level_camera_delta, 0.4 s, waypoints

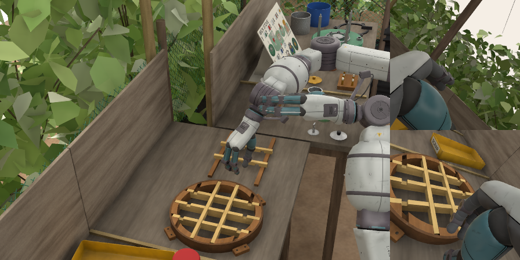R 103 1031 1315, -5 100 -3, -80 -6 -60, 27, tips 21 34 153, 34 82 155, 9 81 155. L 198 669 1137, -75 19 64, 66 29 69, 119, tips 21 13 152, 30 -130 154, 6 -130 154. Camera 1123, -3 55 83, 100 5 0

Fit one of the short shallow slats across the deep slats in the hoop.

R536519602499443499500t500500500i500499500m500499500 L500500500500500500500
